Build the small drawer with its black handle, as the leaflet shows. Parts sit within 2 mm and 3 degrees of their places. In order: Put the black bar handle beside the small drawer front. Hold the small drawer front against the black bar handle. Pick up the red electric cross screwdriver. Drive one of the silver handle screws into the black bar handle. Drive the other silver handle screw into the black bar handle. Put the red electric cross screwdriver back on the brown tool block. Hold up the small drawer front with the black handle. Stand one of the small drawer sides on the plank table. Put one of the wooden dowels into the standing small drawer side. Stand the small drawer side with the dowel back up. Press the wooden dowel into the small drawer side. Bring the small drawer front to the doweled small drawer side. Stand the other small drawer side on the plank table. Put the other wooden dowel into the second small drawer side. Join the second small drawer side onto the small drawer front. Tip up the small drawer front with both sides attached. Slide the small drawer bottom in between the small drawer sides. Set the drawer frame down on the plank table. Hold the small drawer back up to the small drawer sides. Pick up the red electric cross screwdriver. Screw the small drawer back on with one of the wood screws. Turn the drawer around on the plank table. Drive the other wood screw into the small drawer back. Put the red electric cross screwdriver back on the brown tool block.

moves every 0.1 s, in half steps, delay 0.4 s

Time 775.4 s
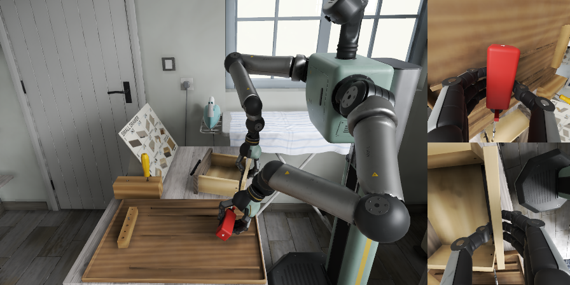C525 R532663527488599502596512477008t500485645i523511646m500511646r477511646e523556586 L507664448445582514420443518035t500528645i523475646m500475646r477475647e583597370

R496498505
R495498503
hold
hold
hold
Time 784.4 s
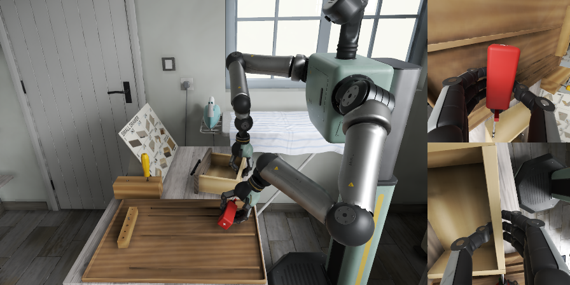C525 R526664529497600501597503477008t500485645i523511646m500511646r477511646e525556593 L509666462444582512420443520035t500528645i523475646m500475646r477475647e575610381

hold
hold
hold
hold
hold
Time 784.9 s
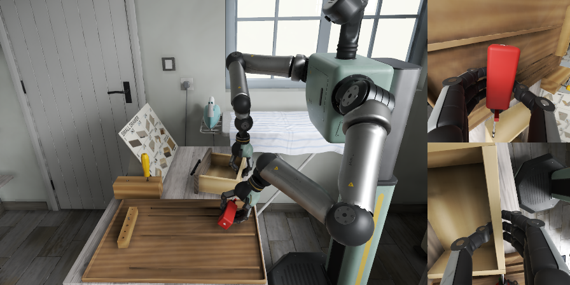C525 R526664529497600501597503477008t500485645i523511646m500511646r477511646e525556593 L509666462444582512420443520035t500528645i523475646m500475646r477475647e575610381

hold
L505496513
L507496515
L506496517
L507496519
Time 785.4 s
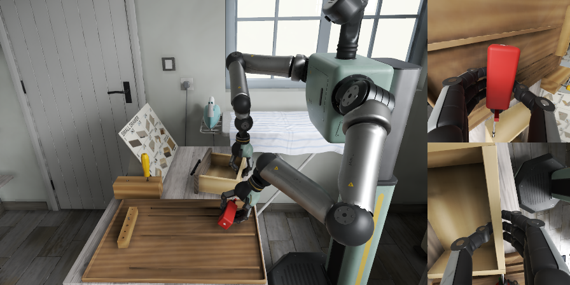C525 R526664529497600501597503477008t500485645i523511646m500511646r477511646e525556593 L509666463444582512420443520035t500528645i523475646m500475646r477475647e574610381

hold
hold
Lt500464483i500519494m500519494r500520494
L508496516
hold
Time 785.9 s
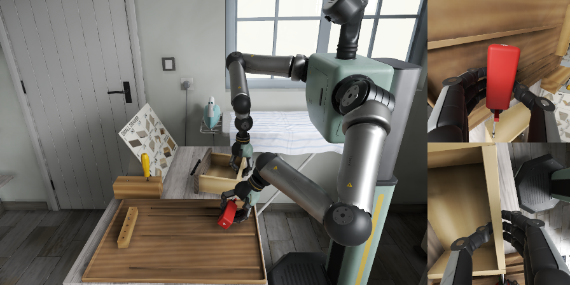C525 R526664530497600502597503477008t500485645i523511646m500511646r477511646e525556593 L509666463444582512420443520035t500528645i523475646m500475646r477475647e574611382

hold
hold
hold
hold
L508494516
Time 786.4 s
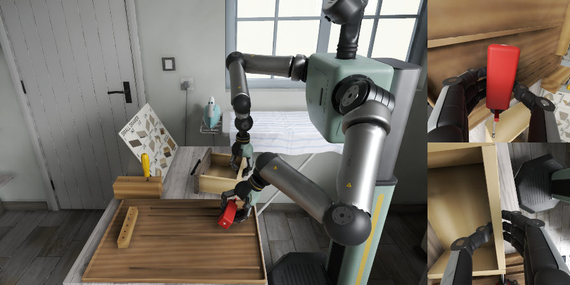C525 R526664530497600502597503477008t500485645i523511646m500511646r477511646e525556593 L509666463444582512420443520035t500528645i523475646m500475646r477475647e574611382

hold
hold
hold
L505496516
hold
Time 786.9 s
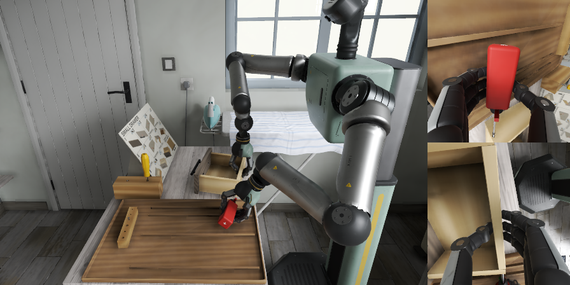C525 R526664530497600502597503477008t500485645i523511646m500511646r477511646e525556593 L510666464444582512420443520035t500528645i523475646m500475646r477475647e573611382

L508496516
hold
hold
hold
hold
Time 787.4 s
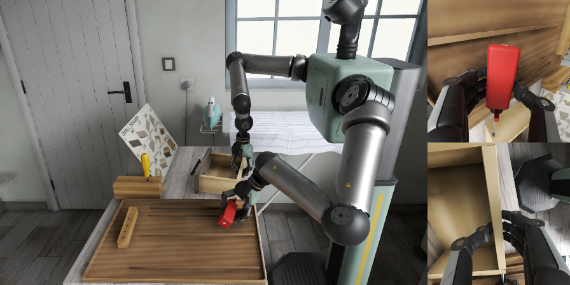C525 R526664530497600502597503477008t500485645i523511646m500511646r477511646e525556593 L509666464444582512420443520035t500528645i523475646m500475646r477475647e573611382

hold
hold
hold
hold
hold
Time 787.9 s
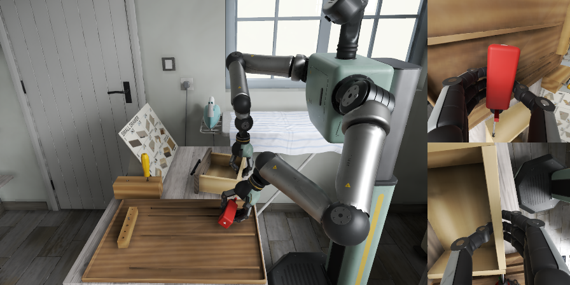C525 R526664530497600502597503477008t500485645i523511646m500511646r477511646e525556593 L510666464444582512420443520035t500528645i523475646m500475646r477475647e573611383

hold
hold
Rt500532481i500483492m500478489
hold
hold
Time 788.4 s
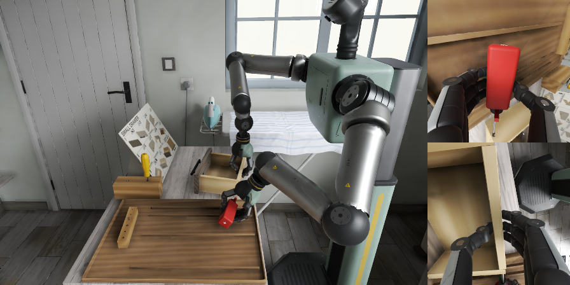C525 R526664530497600502597503477008t500485645i523511646m500511646r477511646e525556593 L510666464444582512420443520035t500528645i523475646m500475646r477475647e573612383

L505496516
L506496517
L507496519
hold
R498496489 L509496518
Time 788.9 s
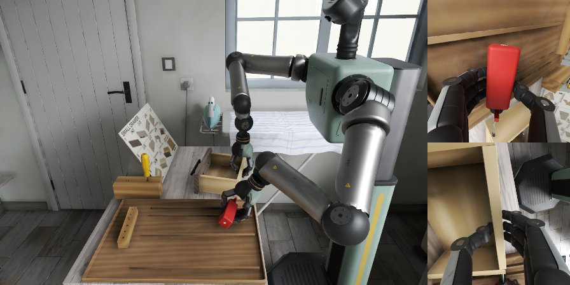C525 R526664530497600502597503477008t500485644i523511646m500511646r477512646e525556593 L510666464444582512420443520035t500528645i523475646m500475646r477475647e573612383

hold
hold
hold
hold
L509496518
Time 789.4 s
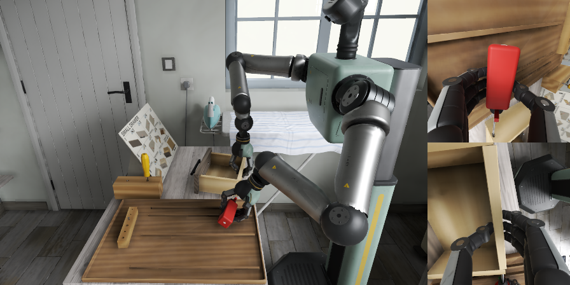C525 R526664530497600502597503477008t500485644i523511646m500511646r477512646e525556593 L510666465444582512420443520035t500528645i523475646m500475646r477475647e573612383

hold
hold
hold
hold
hold
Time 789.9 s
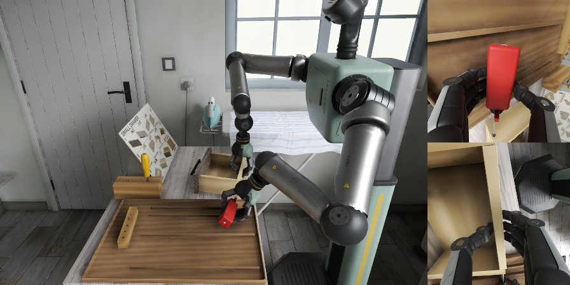C525 R526664530497600502597503477008t500485644i523511646m500511646r477512646e525556593 L510666465444582512420443520035t500528645i523475646m500475646r477475647e573612384

hold
L509494518
hold
hold
hold
